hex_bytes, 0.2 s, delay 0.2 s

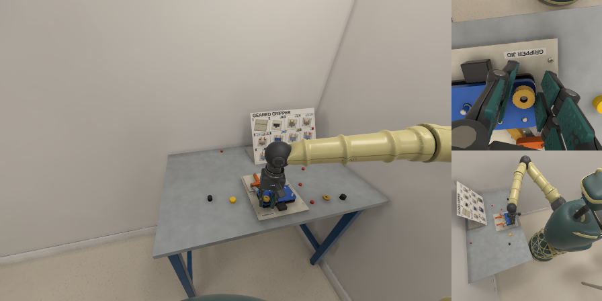R 168 514 392, 0 100 1, -98 -1 17, 32. Base. Camera 576, 0 57 82, 100 0 0

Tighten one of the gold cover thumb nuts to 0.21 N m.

8027F47FC7F47FB709B68800800800
